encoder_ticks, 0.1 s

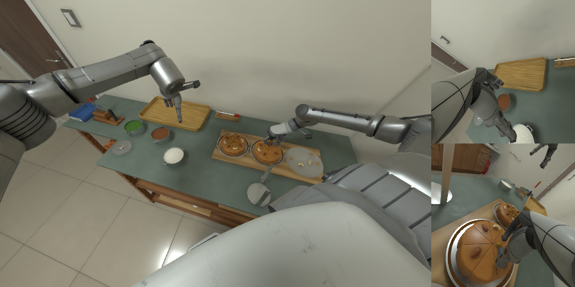R joints -9 82 -14 101 117 -47 -68, 428 -539 873, 3 4 -100, 55 83 5, 7, tips 17 35 122, 18 67 123, 7 47 80, -11 44 71. L joints 90 20 -71 76 -125 81 -104, 664 -122 1089, 0 0 -100, -100 0 0, 104, tips 9 10 133, 25 -112 135, 7 -113 135, -11 -113 131. Torso joints 811. Base. Camera 124 -39 1503, 56 -29 -78, -46 -89 0
1944,2981,1891,3192,3380,1518,1270,7,17,35,122,18,67,123,7,47,80,-11,44,71,3070,2278,1237,2915,621,2973,860,104,9,10,133,25,-112,135,7,-113,135,-11,-113,131,811,0,0,2048

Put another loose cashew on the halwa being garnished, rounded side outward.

1827,3029,1956,3206,3438,1586,1270,8,17,34,122,18,68,123,7,47,81,-11,44,71,3070,2277,1237,2915,620,2974,860,104,9,10,133,25,-112,135,7,-113,135,-11,-113,131,811,0,0,2048
